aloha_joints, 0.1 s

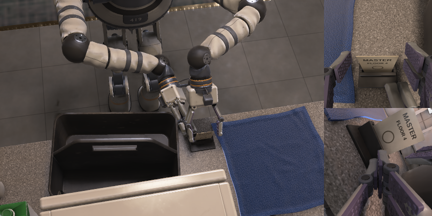R joints 122 3 68 96 19 69 48, 573 96 23, 94 25 -25, 34 -42 84, 0. L joints 129 30 84 87 69 71 62, 615 129 80, 71 0 -71, 0 -100 0, 78. Torso joints 398. Camera 1118 -141 1286, -45 12 -89, 18 98 4
[2.258, 0.515, 1.462, 1.515, 1.203, 1.244, 1.080, 0.65, 2.125, 0.060, 1.189, 1.679, 0.337, 1.209, 0.839, 0.00, 0.398]

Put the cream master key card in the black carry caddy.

[2.259, 0.513, 1.463, 1.509, 1.204, 1.244, 1.077, 0.42, 2.122, 0.059, 1.187, 1.672, 0.346, 1.200, 0.835, 0.00, 0.398]
